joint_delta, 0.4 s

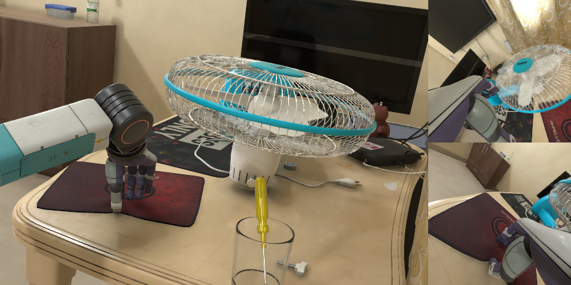R joints 25 47 -16 100 79 -73 -47, 501 -255 15, 3 4 -100, 43 90 5, 40, tips 16 25 120, 21 78 124, 4 81 123, -13 82 119, -28 83 106. L joints 120 12 -88 81 -104 87 -110, 604 -63 382, 0 0 -100, -100 0 0, 93, tips 15 10 122, 21 -103 119, 4 -105 123, -13 -106 119, -28 -102 98. Torso joints 289. Camera 267 -1095 402, 41 86 -29, 91 -40 12

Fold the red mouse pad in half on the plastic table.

R496496503494508504492471t501517496i500484497m500487498r500490500l501490502
